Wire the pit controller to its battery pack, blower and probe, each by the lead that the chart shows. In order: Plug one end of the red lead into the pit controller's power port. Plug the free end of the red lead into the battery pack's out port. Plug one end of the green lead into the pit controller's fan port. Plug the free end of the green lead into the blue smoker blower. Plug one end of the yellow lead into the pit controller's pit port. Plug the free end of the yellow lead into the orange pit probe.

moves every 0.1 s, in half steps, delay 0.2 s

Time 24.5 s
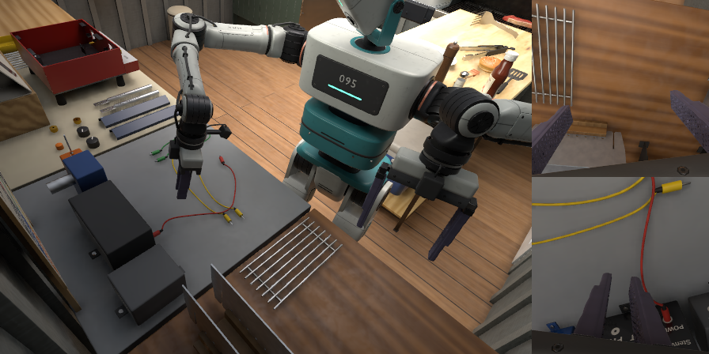C545 R459672405479598495517499401024e456594481 L574628340490598482587500451128e655572357

R540510600502556497500
R543510599502556497500e496500549
R542510601503556499500e496500552
R541512598503554499500e497506555
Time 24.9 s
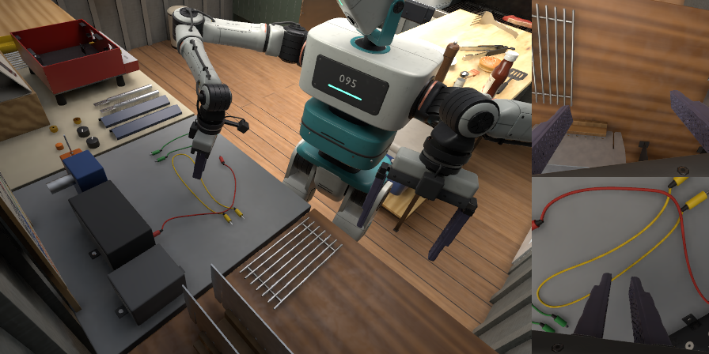C545 R468674427480598504475499403024e454595493 L574629340490598482587500451128e655572357

R540518592501552498500e500510554
R536524583501546498500
R531528573503540499500
R523526554503530499500
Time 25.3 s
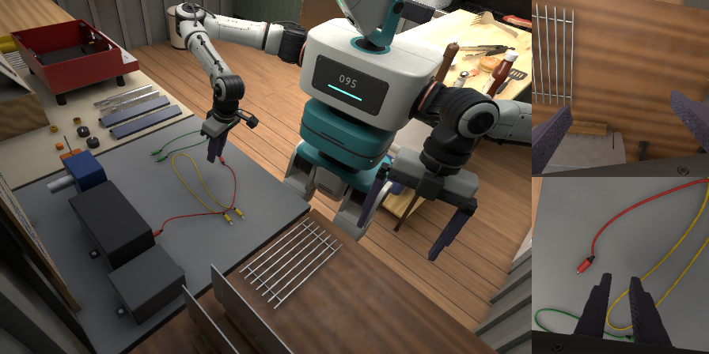C545 R476677445482598510444498417024e454596502 L574629340490598482587500451128e655573357

R516522535501520498500
R508512517501510498500
hold
hold
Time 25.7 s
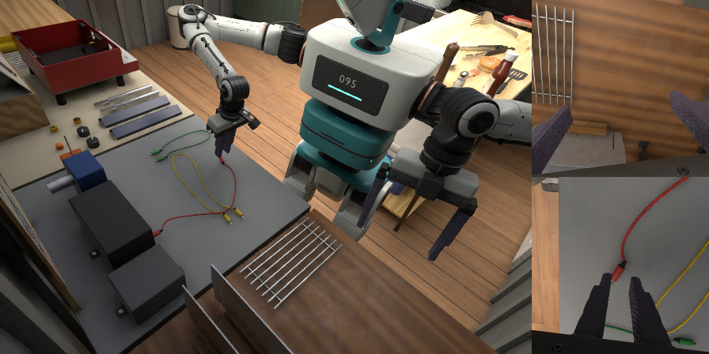C545 R481682456485598514428499430024e454600510 L574628340490598482587500451128e655572357

R500500500
R500502500500500500506
R500516500
R500530500
R500534500500498500500
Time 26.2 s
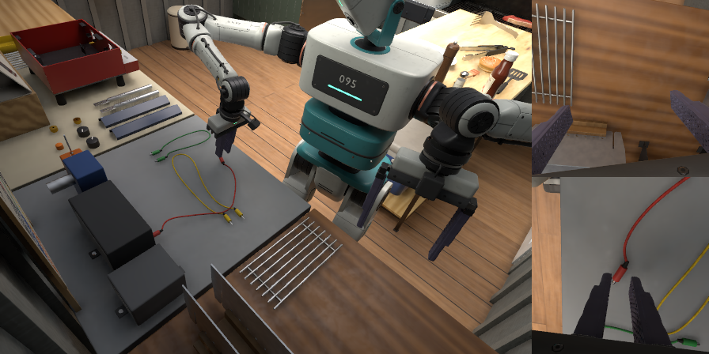C545 R481682456486598515428500431024e454600510 L574628340490598482587500451128e655572357

R502534501
R502528501
R500520500
R500512500
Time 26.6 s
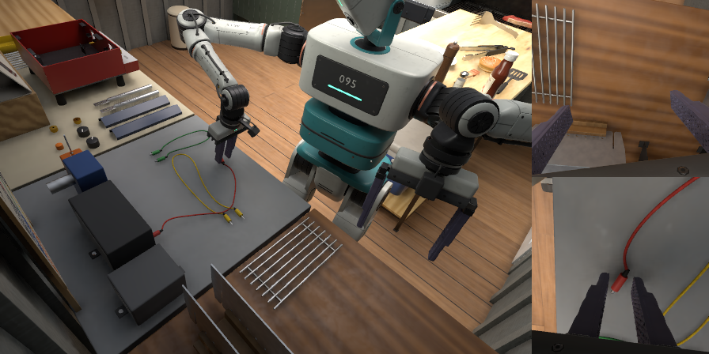C545 R481690456486598515429500430030e454604508 L574629340490598482587500451128e655572357

hold
hold
hold
R500500500500500500470
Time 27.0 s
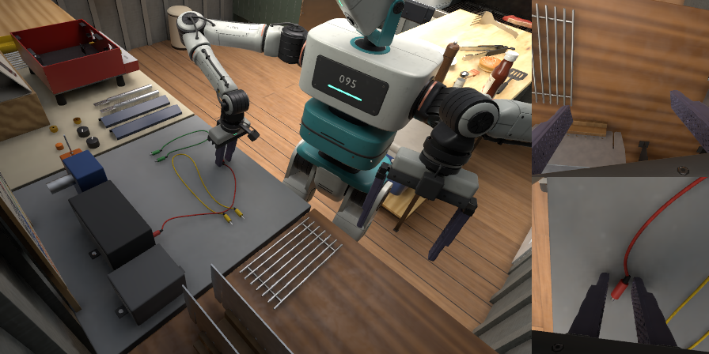C545 R481692456485598515429500430030e454604508 L574629340490598482587500451128e655572357

hold
hold
hold
hold
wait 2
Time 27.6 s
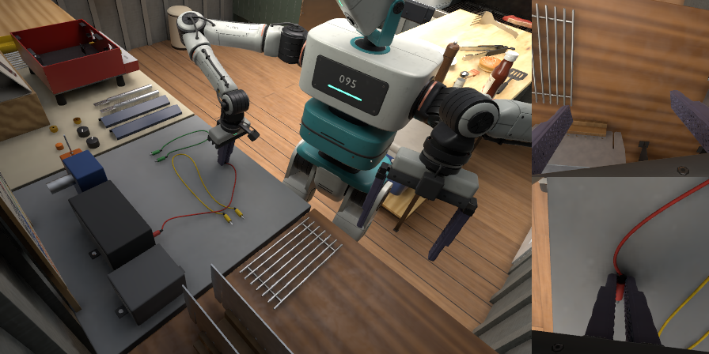C545 R481692456486598515429500430011e454604508 L574629340490598482587500451128e655572357

hold
R499482497500498500500
R498460492500496500500e501478498
R496442479500490500500
R495434466500482500500
R491444443500470500500
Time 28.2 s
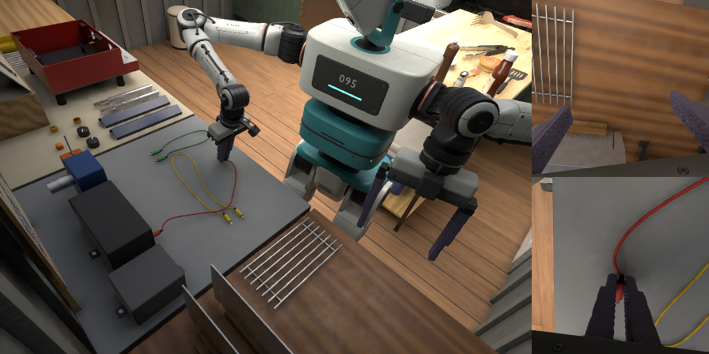C545 R481684454485598514432500427011e454600507 L574628340490598482587500451128e655572357

R487462417500458500500
R487482403500450500500
R487496396500446500500e504484425
R485500395499444502500
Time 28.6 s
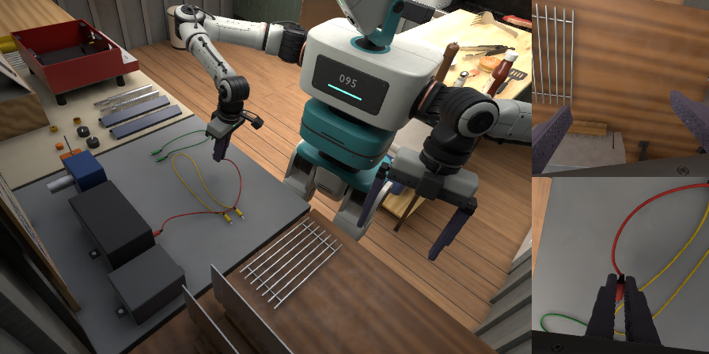C545 R478675437482598509456500410011e453596495 L574629340490598482587500451128e655572357

R486500393499444502500
R486500393497446501500
R486502393497446501500
R485500395497444501500
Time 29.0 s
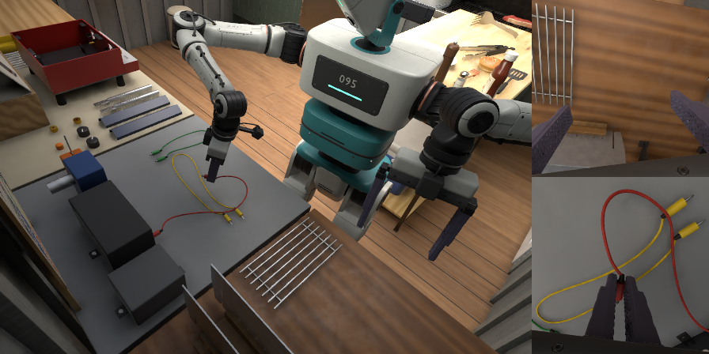C545 R475675414480598501496501400011e456595479 L574628340490598481587500451128e655572357

R488500394497444501500e520500444
R488502394497446501500
R487502396497446501500
R483506401497450501500
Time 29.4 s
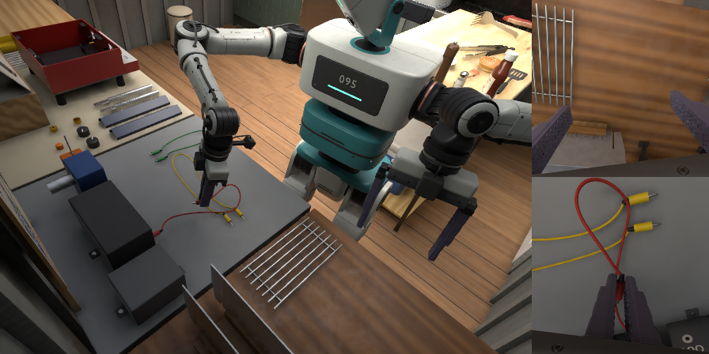C545 R472675390481598493538500407011e461596465 L574629340490598481587500451128e655573357

R478510406497458501500
R473518422499470502500
R468526441499480502500e528520458
R470526458497490501500e522516469
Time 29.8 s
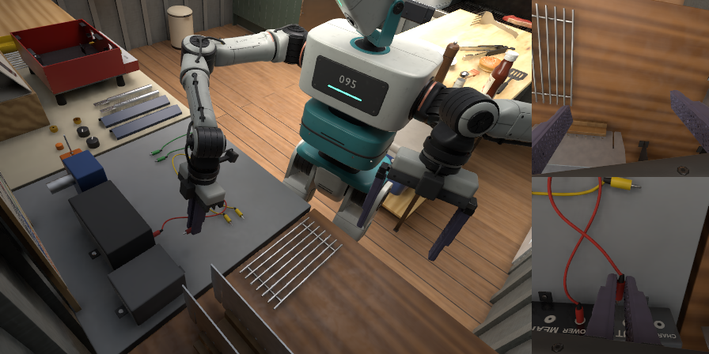C545 R468678370485598487565500424011e467601453 L574628340490598481587500451128e655573357

R475520473497496501500
R487512487
R495504497
hold
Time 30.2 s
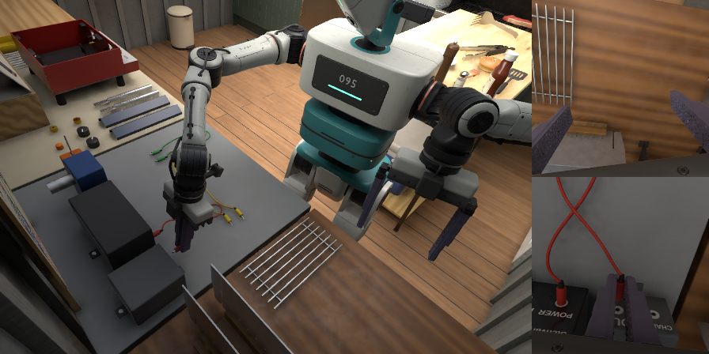C545 R463682364486598486569499427011e471603448 L574629340490598482587500451128e655572357

hold
R496502495
R493502489
R491502485
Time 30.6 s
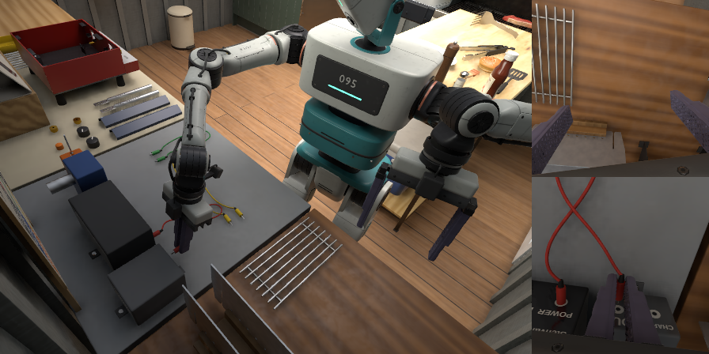C545 R463682364485598485569499427011e471604448 L574629340490598482587500451128e655572357

R487502487
R488502488
R486500489
R484500488
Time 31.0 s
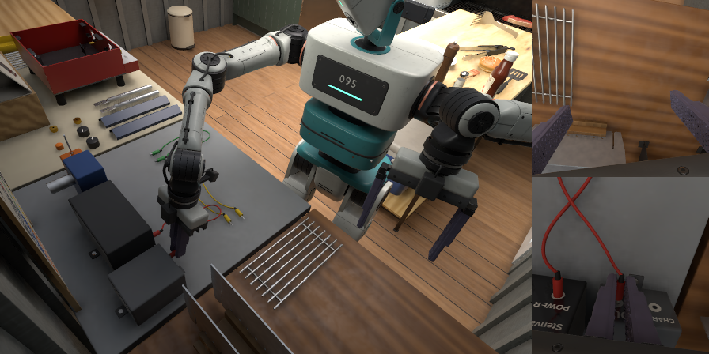C545 R461682361486598486569499427011e474605444 L574628340490598482587500451128e655572357

R481500486
R482500487
hold
hold
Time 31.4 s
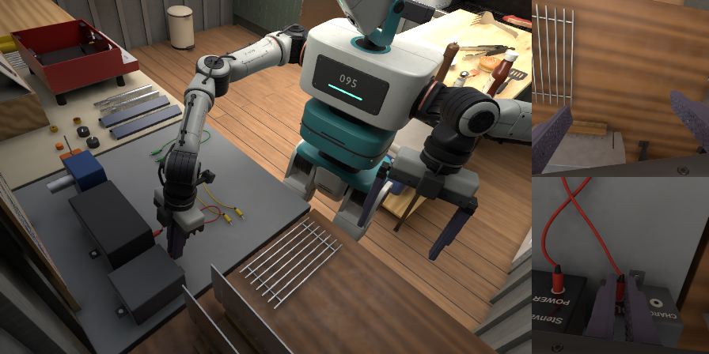C545 R459682360487598487569499427011e476606442 L574628340490598481587500451128e655572357

R487500490
R486500489
hold
hold
R491500495
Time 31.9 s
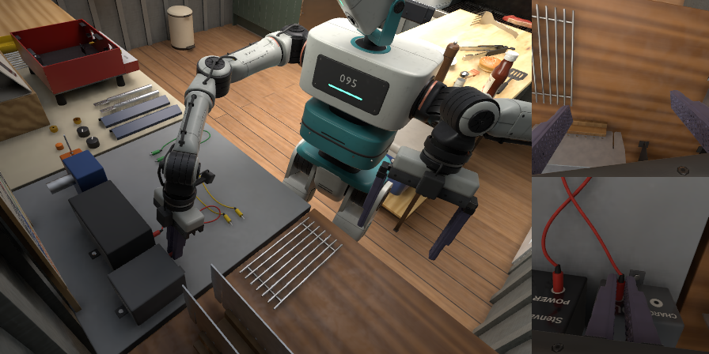C545 R459682360487598487569500427011e476606442 L574628340490598481587500451128e655572357

R497500501
R499500502
hold
hold
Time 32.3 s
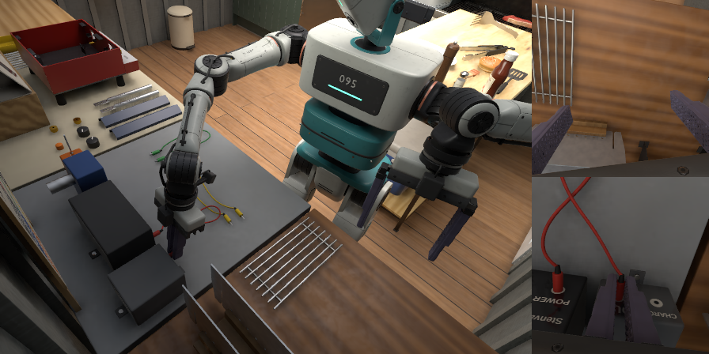C545 R459682360486598486569499427011e475606443 L574629340490598482587500451128e655572357

R497500501500500500514
hold
hold
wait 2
R501500498
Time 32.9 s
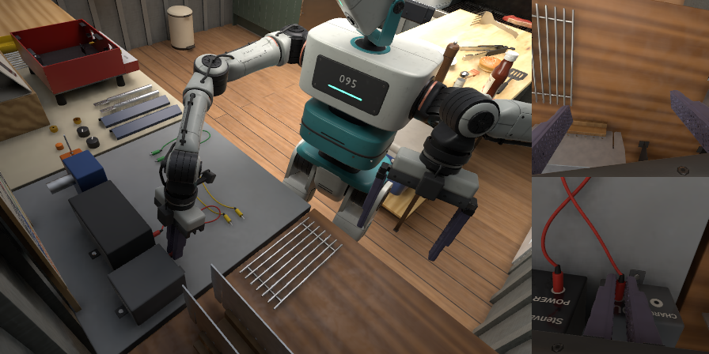C545 R459682360486598485569499427025e474606444 L574628340490598482587500451128e655572357

hold
hold
hold
R504482505
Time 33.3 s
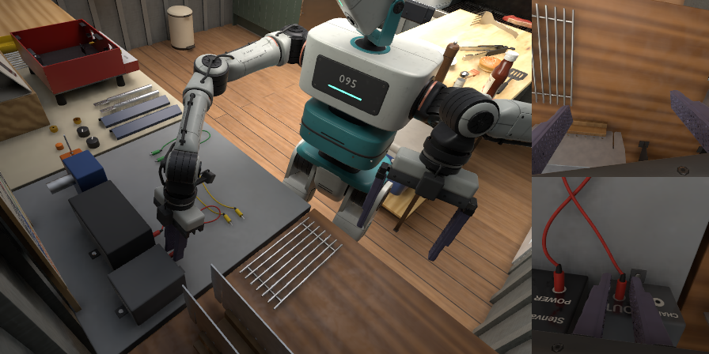C545 R459682360486598485569499427025e475606444 L574629340490598482587500451128e655572357

R505462510
R500446531500502500500
R495444553e459460552
R484464577500502500500e449464572
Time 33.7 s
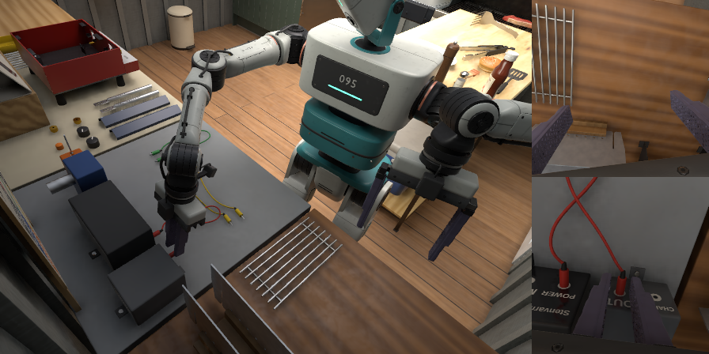C545 R460675363485598485568499427025e471602448 L574629340490598482587500451128e655572357

R473490594
R468504602501502498500
R468508602
R466510601503504499500
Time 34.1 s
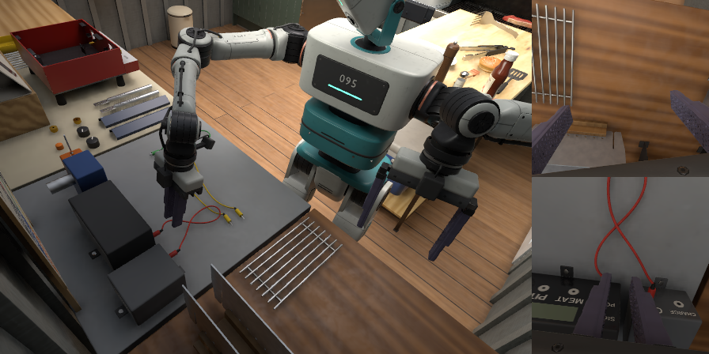C545 R455671382485598485567499426025e460597467 L574629340490598482587500451128e655572357

R466510601e475500595
R466508601e482498599
R467508600501502498500e489500599
R469510601501504498500
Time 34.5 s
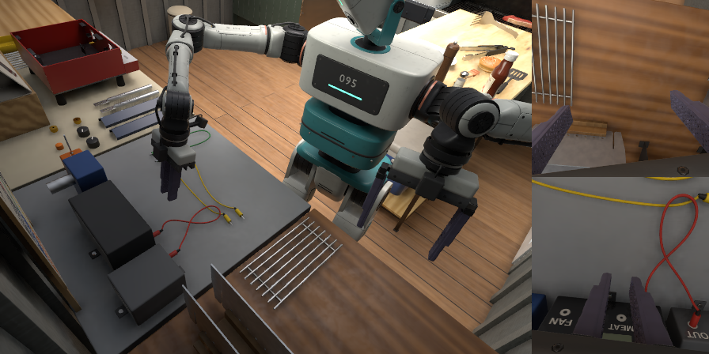C545 R447672404484598485566499425025e454597488 L574629340490598482587500451128e655572357

R469508601
R466508601503502499500
R465508598502504501500
R469512596
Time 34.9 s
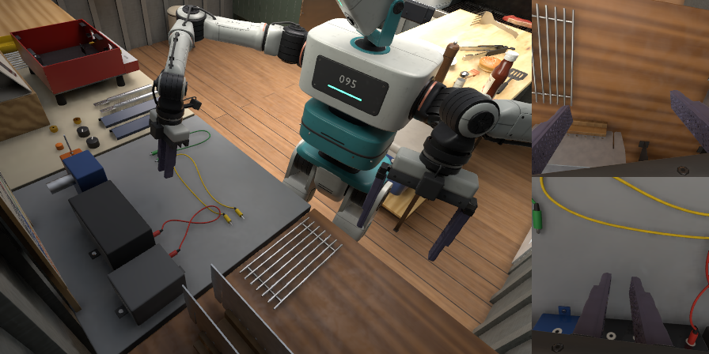C545 R441674423485598485565499424025e454599505 L574628340490598482587500451128e655573357

R471516593503502499500
R472522584503502499500
R474528573
R481526554500502500500
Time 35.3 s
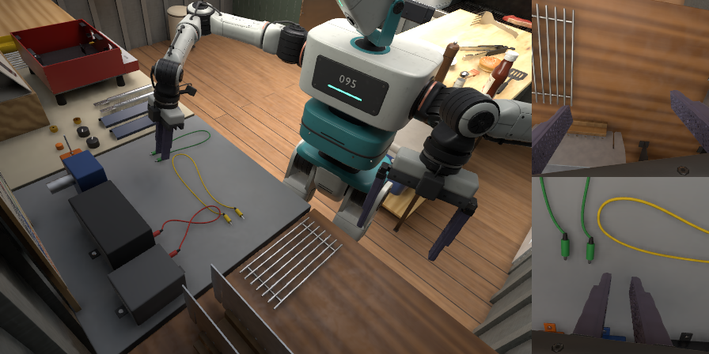C545 R434678446484598486563500422025e460603529 L574628340490598482587500451128e655573357

R490520536
R494510517
hold
R500500500
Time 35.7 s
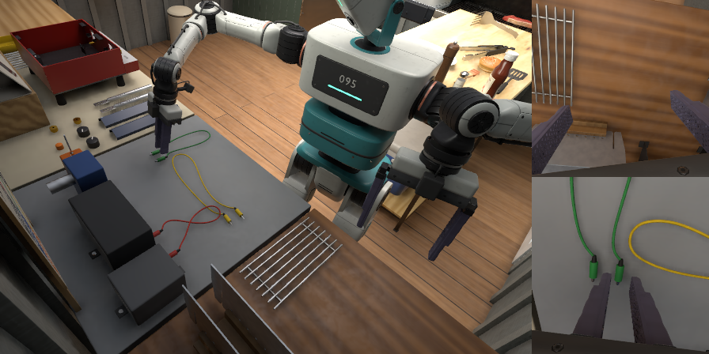C545 R431682455484598486563499422025e463604535 L574628340490598482587500451128e655573357

hold
R500502500
R499516497
R499530497
R499534497
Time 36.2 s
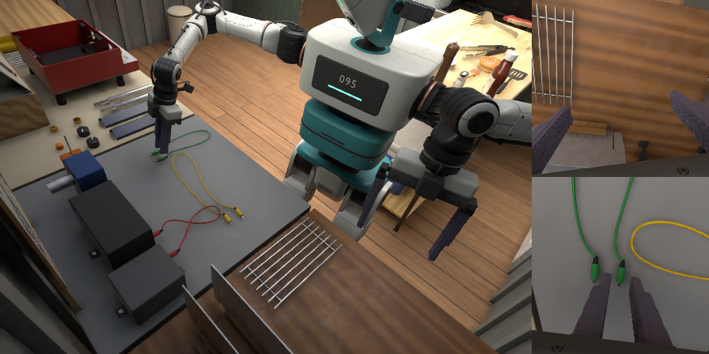C545 R431682455484598486562499422025e463604535 L574628340490598482587500451128e655573357

R499532497
R500528500
R500522500
R500512500
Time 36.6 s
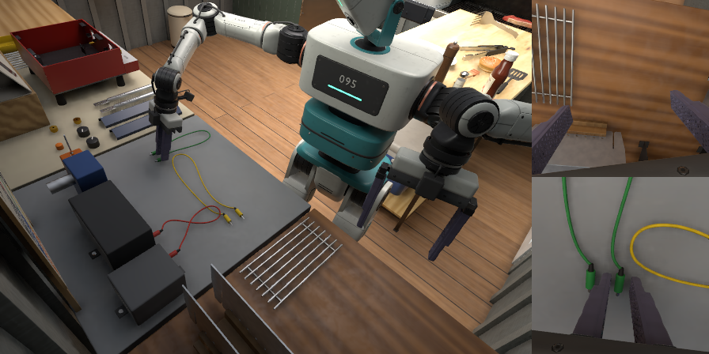C545 R431690454484598487562500422025e462605533 L574629340490598482587500451128e655573357

hold
hold
R500500500500500500475
hold
hold
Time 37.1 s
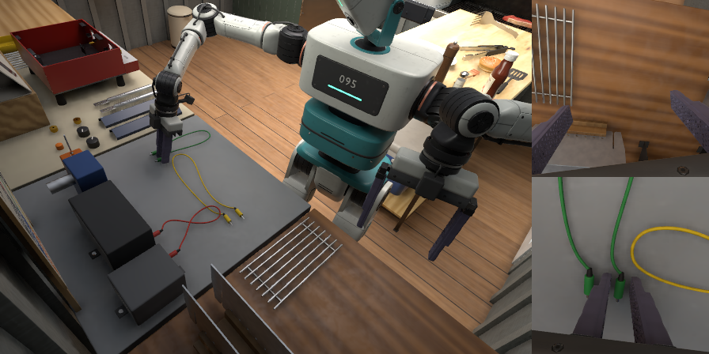C545 R431692454484598487562500422025e462606533 L574629340490598482587500451128e655573357

hold
hold
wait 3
R500480496
R499458490e498488499
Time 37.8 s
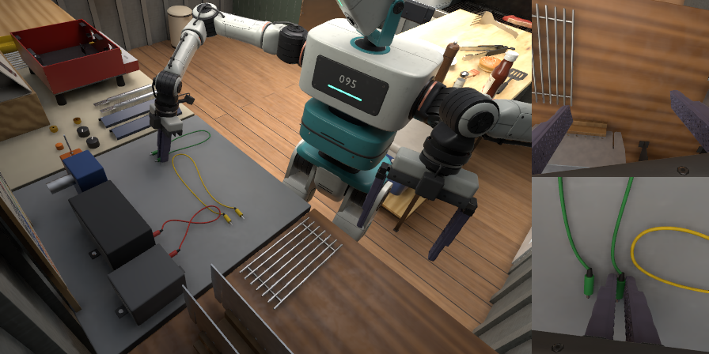C545 R431692455484598487562500422011e462606533 L574629340490598482587500451128e655573357

R499440478500498500500e495484490
R500432462e490484475
R499446436501496498500e477482446 Le499500502
R499466410500494500500
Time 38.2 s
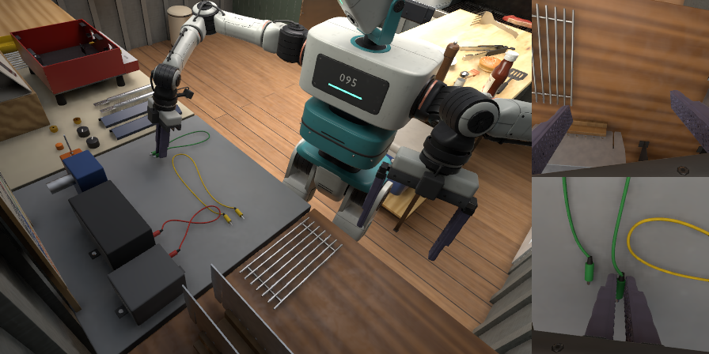C545 R431682451484598486563499422011e461603531 L574628340490598482587500451128e655572357

R499486398502494501500
R499498394500496500500
R495504394499496502500
R491508400499494502500
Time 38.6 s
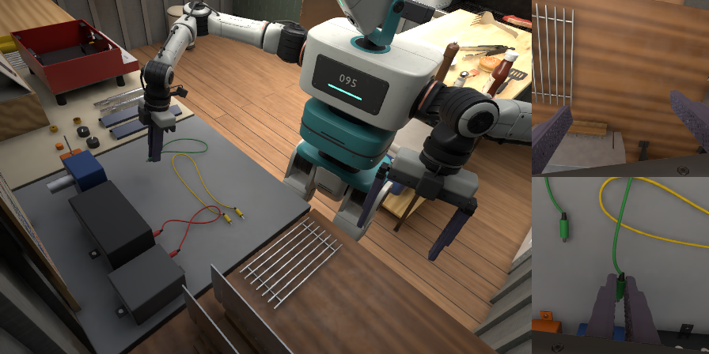C545 R430676434485598487566500425011e456600516 L574628340490598482587500451128e655572357

R481518416e498502415
R472526434497498501500e502508428
R473524453e504510448
R477522472
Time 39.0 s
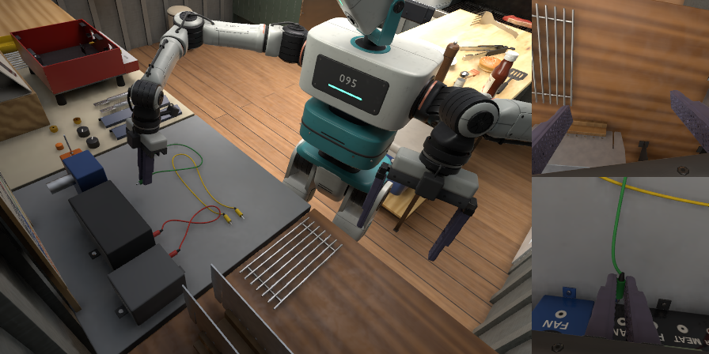C545 R427679411486598486568500427011e453601491 L574629340490598482587500451128e655572357

R484512488
hold
hold
R500500500
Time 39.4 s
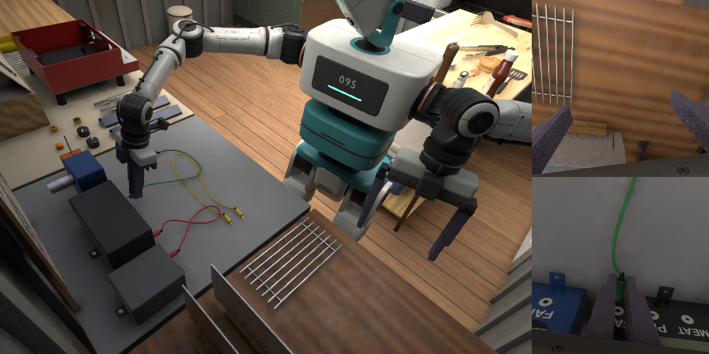C545 R423682405485598485568499427011e454602486 L574628340490598482587500451128e655572358

hold
R497500493
R492502486
R489502484
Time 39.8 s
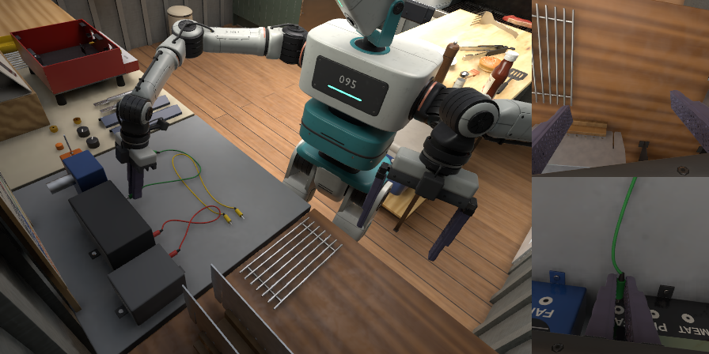C545 R423682405485598485568499427011e454602486 L574628340490598482587500451128e655572358

R488500485
R487498487
R487500487
R485500486
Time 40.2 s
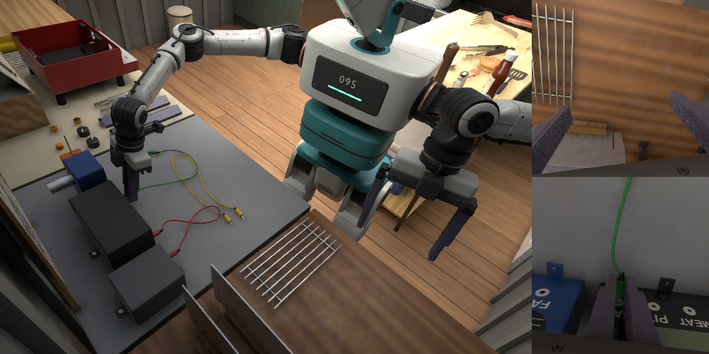C545 R421682402486598486569499427011e455603482 L574629340490598482587500451128e655572358

R482500484
hold
hold
R495500497
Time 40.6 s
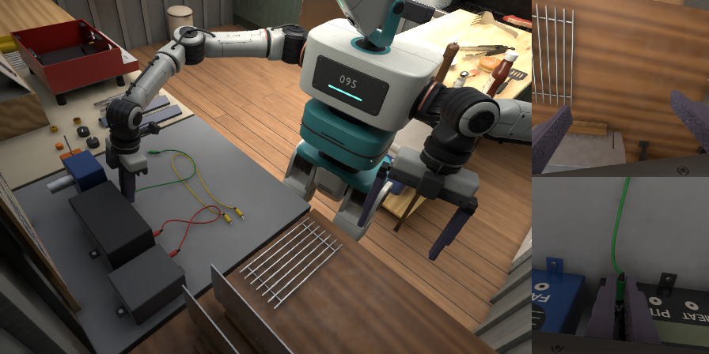C545 R420682401487598487569500427011e455604478 L574628340490598481587500451128e655572358

R501500503
hold
hold
R502500501
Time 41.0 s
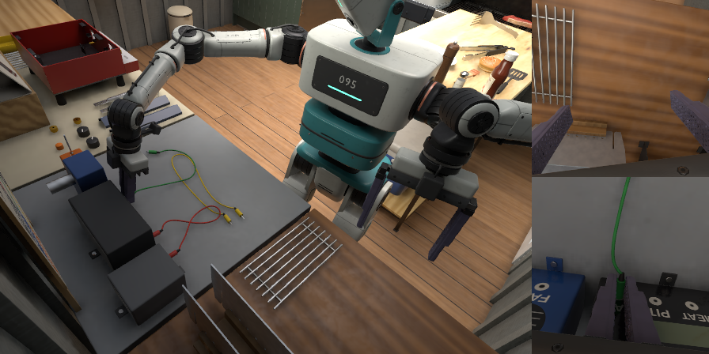C545 R420682401485598485568499427011e455604480 L574629340490598482587500451128e655572357

hold
hold
hold
R501500503500500500514
R500500500500500500513
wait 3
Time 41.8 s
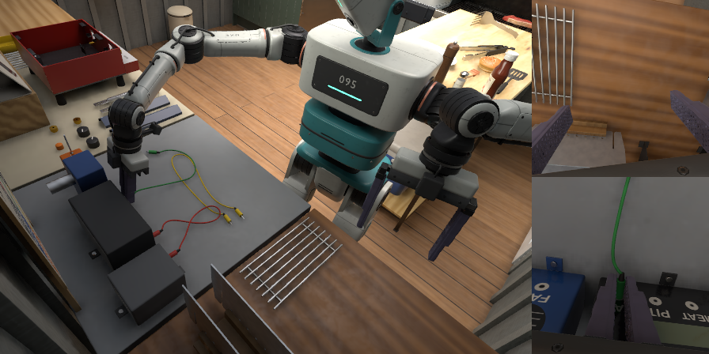C545 R420682401485598485568499427023e455604480 L574628340490598482587500451128e655572358

hold
hold
R502482504
R505466510
R508452529500508500500
